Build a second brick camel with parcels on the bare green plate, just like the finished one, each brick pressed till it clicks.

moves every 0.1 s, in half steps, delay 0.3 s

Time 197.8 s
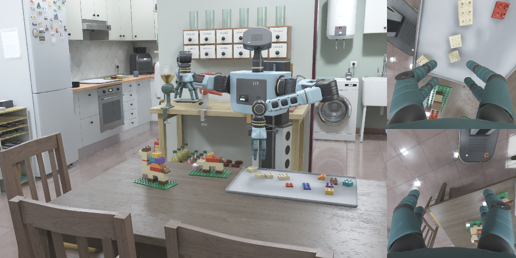C512 R488570797500600500574500433112t519434631i519566631m481566631r481434631e485551865 L578627682499600501499501400052t518535631i519466631m481466631r481534631e653553681

L575542478499488498500
L548540485498492499500
L525532493
L511522497500498500500
L504512501
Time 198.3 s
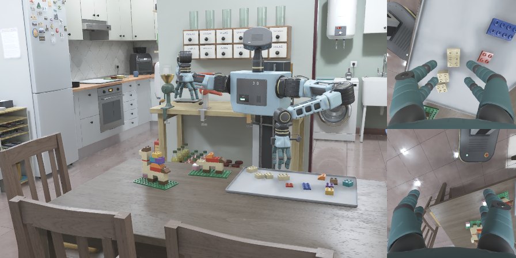C512 R488570797500600500574500433112t519434631i519566631m481566631r481434631e485551864 L599636675500600500509500400052t518535631i519466631m481466631r481534631e670557691

hold
hold
hold
hold
hold
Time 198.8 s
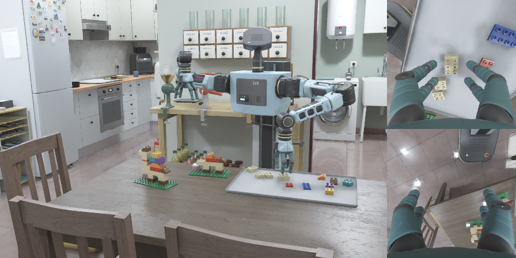C512 R488570797500600500574500433112t519434631i519566631m481566631r481434631e485551864 L600639675500600500510500400052t518535631i519466631m481466631r481534631e670558691

hold
L499498502
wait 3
L501514502t500495500i500505500m500505500r500495500
L501530502
L502540501t500495500i500505500r500495500
L500540500t500495500i500505500m500505500r500495500
L502534501t500494500i500505500m500505500r500495500
L501524502t500494500i500505500r500495500
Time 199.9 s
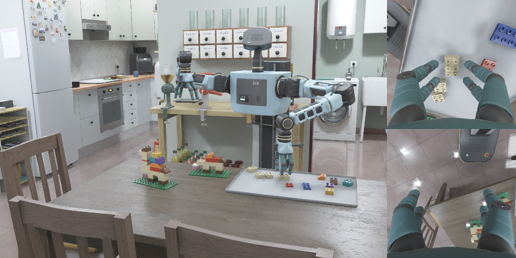C512 R488570797500600500574500433112t519434631i519566631m481566631r481434631e485551864 L600643675500600500510500400044t518530631i519470631m481470631r481530631e669558690

L501512502t500494500i500505500m500505500r500495500
Lt500494500i500505500m500504500r500495500
Lt500494500i500505500m500505500r500495500
L502500501t500499500i500501500m500504500r500495500
Lt500498499i500503499m500501500r500498500
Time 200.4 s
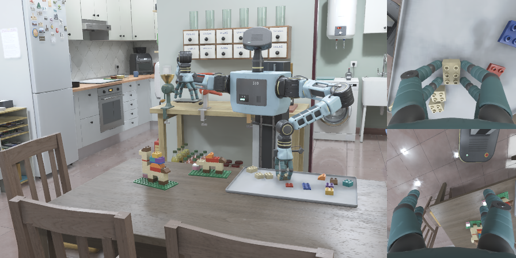C512 R488570797500600500574500433112t519434631i519566631m481566631r481434631e485551864 L600648675500600500510500400030t518522632i519476631m481476631r481524631e667559689

Lt500486495i500520493m500518494r500482493
L502494501t500475488i500537482m500534483r500466482
L499486502t500469483i500545472m500544473r500457472
L498468501
L493448504i500545471m500543473r500459474
L474424511500504500500t500472485r500460474
L448408520500510500500e476478482
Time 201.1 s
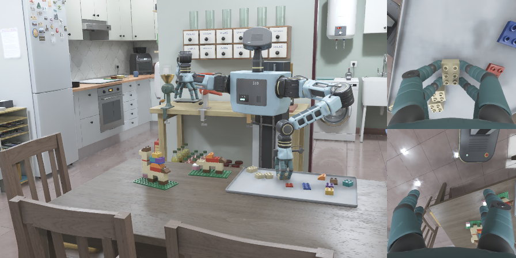C512 R488570797500600500574500433112t519434631i519566631m481566631r481434631e485551864 L600647675500600500510500400024t518518630i519477631m481478631r481519630e668559689

Re501494502 L416404529500514500500e442470462
L389406538501516498500e411462449
L370418545500518500500e383462444
L361430548500518500500e367458450
L354442551500518500500e351464460
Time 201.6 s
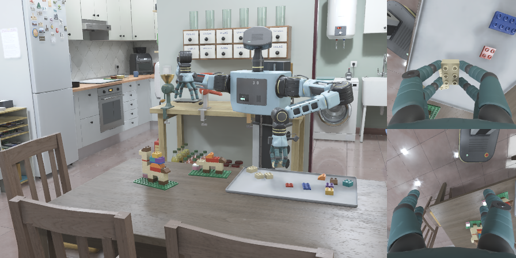C512 R488570797500600500574500433112t519434631i519566631m481566631r481434631e485550865 L589630678499600500504500400024t518518630i519477631m481478631r481519630e661554685

L351452554500518500500e347466474
L348462555501518502500
L346470556501518502500
L344480556501518502500
L342490555501518502500
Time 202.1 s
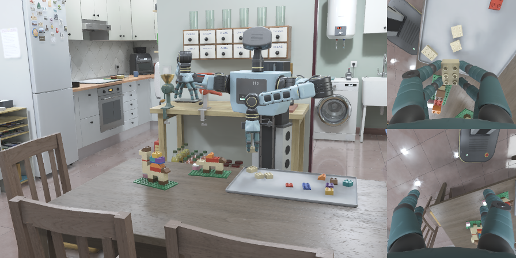C512 R488570797500600500574500433112t519434631i519566631m481566631r481434631e485551865 L562617687501600499492500400024t518518630i519478631m481478631r481519630e636548677

L344502554499518504500
L349516553499518504500
L369532547499518504500
L395544538499516504500
L431550523499512504500
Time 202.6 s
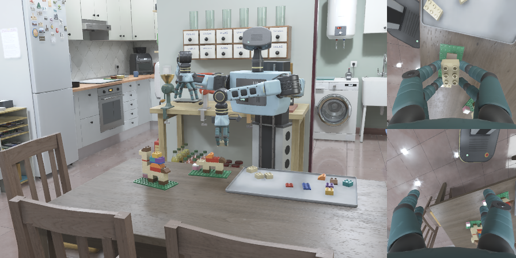C512 R488570797500600500574500433112t519434631i519566631m481566631r481434631e485551865 L525613700501600500478500402024t518518630i519478631m481478631r481519630e596547685

L461550511499508504500
L484542504
L496530499
L501516498
Lt500472486m500543472r500460475
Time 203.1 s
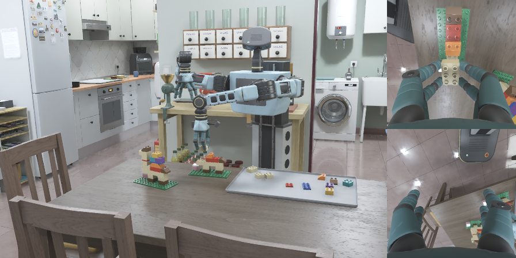C512 R488570797500600500574500433112t519434631i519566631m481566631r481434631e485551865 L507622707501600500469500405024t518518630i519478631m481478631r481519630e581554695

hold
hold
hold
hold
L504498499
hold
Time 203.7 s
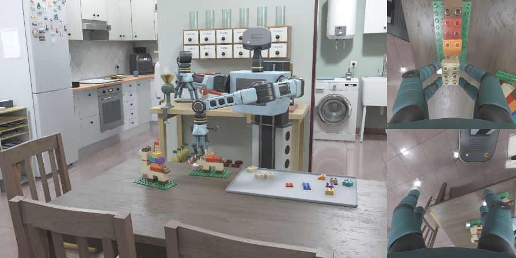C512 R488570797500600500574500433112t519434631i519566631m481566631r481434631e485551865 L506625707500600499468500405024t518518630i519478631m481478631r481519630e581555695

L504498499
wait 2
L503510497502502499500
L503522497504504499500
L504528495504504499500
L505528497
L507520498
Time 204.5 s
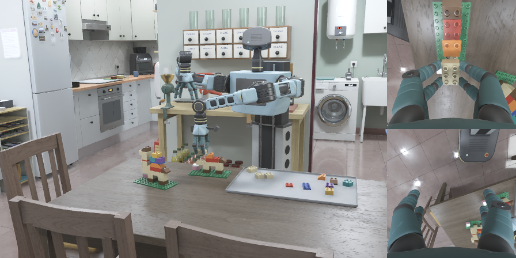C512 R488570797500600500574500433112t519434631i519566631m481566631r481434631e485551865 L507626707500600500468500405024t518518630i519478631m481478631r481519630e581556695

L506514500
L506508500
L504506499
L504506499
L504508501
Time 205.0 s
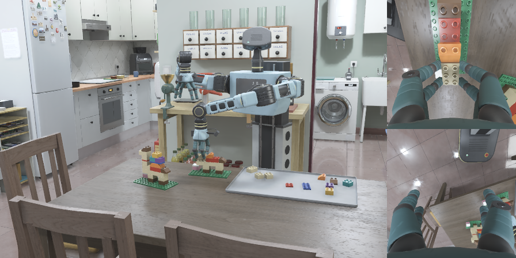C512 R488570797500600500574500433112t519434631i519566631m481566631r481434631e485551865 L507631706501600502466502406024t518518630i519478631m481478631r481519630e581558695

L504510501
L502512501
L502516501
L502520501
L502522501
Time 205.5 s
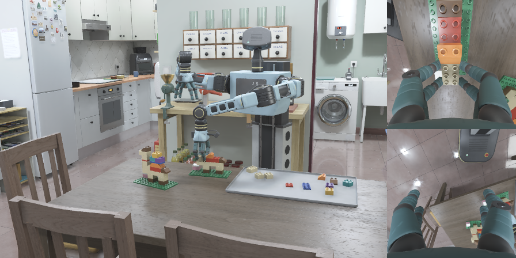C512 R488570797500600500574500433112t519434631i519566631m481566631r481434631e485551865 L507632706501600502466502406024t518518630i519478631m481478631r481519630e581559695

L502518501
Lt500471484i500544472m500542473r500459473
hold
L502508501
L502500501
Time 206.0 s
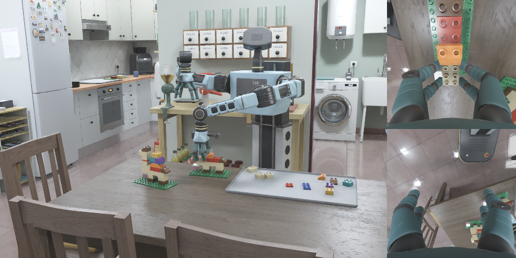C512 R488570798500600500574500433112t519434631i519566631m481566631r481434631e485551865 L507633706500600502466502406024t518518630i519478631m481479630r481519630e581560696

L502498501
hold
hold
hold
Lt500484494i500525490m500524490r500477490
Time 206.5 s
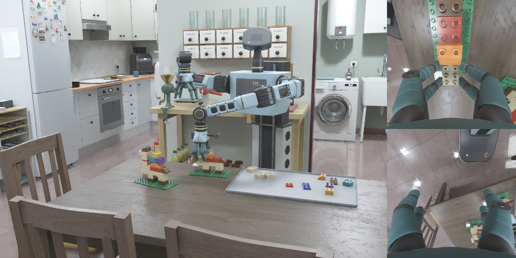C512 R488570797500600500574500433112t519434631i519566631m481566631r481434631e485551864 L507633706501600502466502406024t518518630i519478631m481479630r481519630e581560696

Lt500499500i500499500m500499500r500499500
Lt500502500i500498500m500498500r500502500
Lt500504500i500496500m500496500r500504500
Lt500508500i500495500m500494500r500507500
Lt500509500i500494500m500493500r500508500
Lt500506501i500497500m500497501
Li500499500r500503501
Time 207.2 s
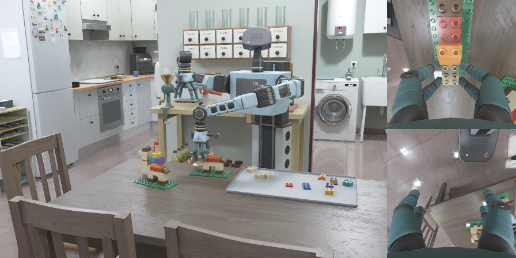C512 R488570797500600500574500433112t519434631i519566631m481566631r481434631e485551865 L507633706501600502466502406031t518522630i519474631m481475631r481522630e581560696

Lm500501500
hold
hold
L504488499
L504476499
L507454498
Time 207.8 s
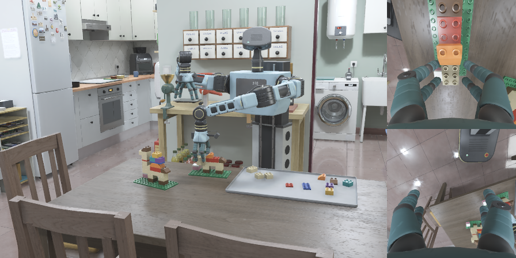C512 R488570797500600500574500433112t519434631i519566631m481566631r481434631e485551865 L507633706501600502466502406042t518529631i519470631m481471631r481529631e581560696

L514438496500496500500
L544426484500484500500
L578428469500472500500e576446447
L611450458500464500500e602456436
L627476450500462500500
